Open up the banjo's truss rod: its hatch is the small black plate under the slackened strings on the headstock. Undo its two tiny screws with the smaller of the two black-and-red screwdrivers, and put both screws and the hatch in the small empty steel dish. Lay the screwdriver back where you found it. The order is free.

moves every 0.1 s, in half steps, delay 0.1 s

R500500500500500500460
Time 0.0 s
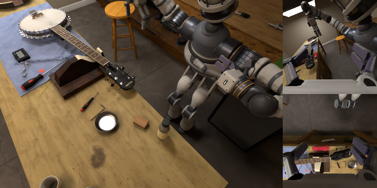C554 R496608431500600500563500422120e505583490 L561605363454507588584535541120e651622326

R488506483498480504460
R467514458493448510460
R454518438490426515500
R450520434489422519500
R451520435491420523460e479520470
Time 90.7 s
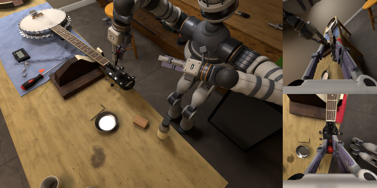C554 R474622388478597506555508583013e511589443 L525613372419517556547575546035e636612324

R500506500525390494500
R499504502523392493500
R497504501524392492500
R498504499526392492500
R501504498525398494500
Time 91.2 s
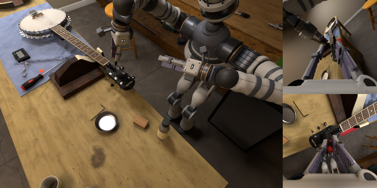C554 R475622388478597505469488594013e509590444 L525613372419517556547575546035e637612324

R500498500515434496500
R503494499504482500500
R503494499492540503500e504504497
R503498499482582505500
R499500502475604506500
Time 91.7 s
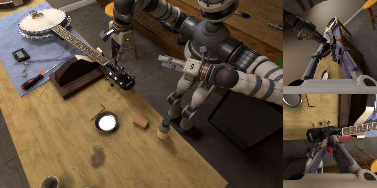C554 R475621388478597506445482582013e509591443 L524613372419517556548575546035e636612324

R497498501475608506500
R499500502475608506500
R500500500477606507500e501500498
R500500500477606507500
R499502502475608506500
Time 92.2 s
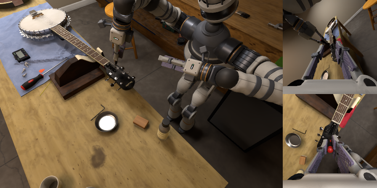C554 R475621388478597506538503592013e510590443 L524613372419517556548575546035e636612324

R499500502475608506500
R499500502475606506500
R500500500475608506500
R502500501475608506500e501496498
R502500501475608506500
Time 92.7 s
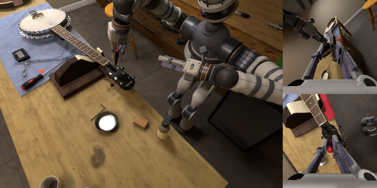C554 R475621388478597506594520526013e512588443 L524613372419517556548575546035e636612324

R501502498477608507500
R500500500475608506500
R502500501475608506500
R501498503475606506500e504494502
R500500500475608506500
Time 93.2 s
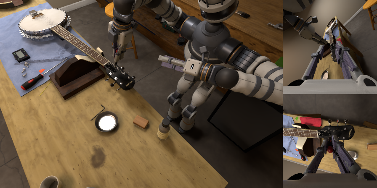C554 R475621388478597506564519425013e513587443 L524613372419517556548575546035e636612324

R500500500475608506500
R502500501475608506500
R503500499475606506500e504496495
R502500496477606507500
R499500497477608507500
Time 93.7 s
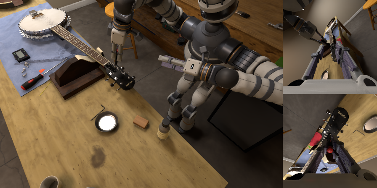C554 R475621388478597506472499404013e515585443 L524613372419517556548575546035e636612324

R498498499475608506500
R500500500475608506500
R500500500475606506500e504494500
R500500500474608508500
R500500500477600507500
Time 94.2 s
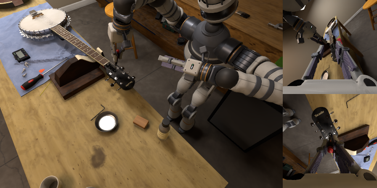C554 R475621388478597506408482464013e518584442 L524613372419517556548575546035e636612324

R500502500485564504500
R501500498495524502500
hold
hold
R498502499
R498506499
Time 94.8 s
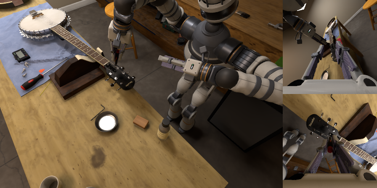C554 R475621388478597506404477513013e519583441 L524613372419517556548575546035e636612324

R497508501
R497506501501494498500
R497506501511458496500
R499506502520416496500
R500506500525396494500e484508510
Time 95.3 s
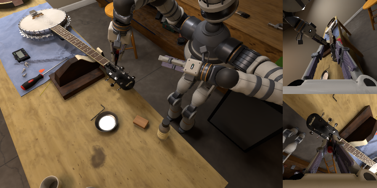C554 R475622388478597505402478500013e518584442 L525613372419517556547575546035e636612324

R497506501526390492500
R497506501526390492500
R496504503524390492500
R497504501526390492500
R497504501526392492500
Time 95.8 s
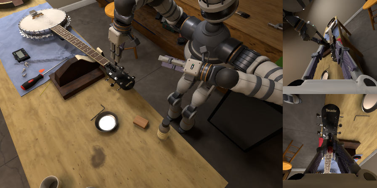C554 R475622388477597505446492416013e516585443 L525613372419517556547575546035e636612324

R499506502525392494500
R497504501526390492500e486512507
R497504501526390492500
R497504501526392492500
R497504501526390492500
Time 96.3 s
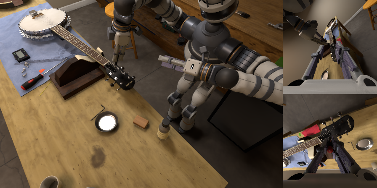C554 R475622388478597506540515410013e513587444 L524613372419517556548575546035e636612324

R497504501526390492500
R497504501526390492500
R498504499526390492500e488514501
R499504502525390494500
R498504499526390492500
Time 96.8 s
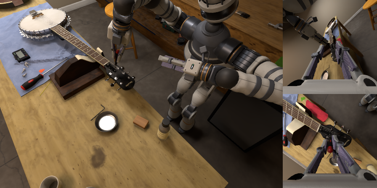C554 R475621388478597505597523489013e511588444 L525613372419517556547575546035e636612324

R498504499526392492500
R498504499525392494500
R498504499525392494500
R498504499526390492500
R499504497528390493500e493514497
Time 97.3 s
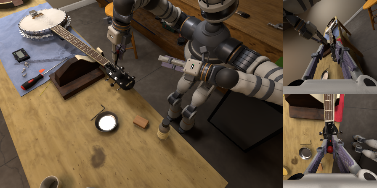C554 R474621388478597505569512572013e510589444 L525613372419517556547575546035e636612324

R500504500525390494500
R498504499526390492500
R498504499526390492500
R500504500525390494500
R500504500523398493500
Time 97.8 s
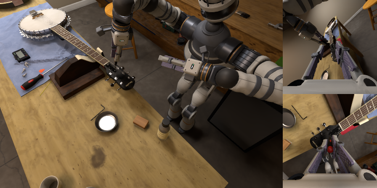C554 R474621388478597506477489597013e509591443 L525613372419517556547575546035e637612324

R500498500515436496500
R501494498505482498500
R503492499492538503500e503504495
R501496503480584506500
R499500502477606507500
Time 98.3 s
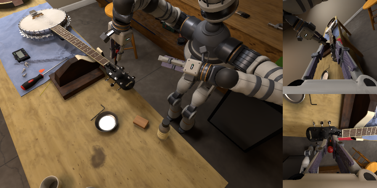C554 R475620387478597506436481574013e509591442 L524613372419517556548575546035e636612324

R499498502475608506500
R500500500475606506500
R497500501475608506500
R499500502475608506500e500498496
R500502500477608507500
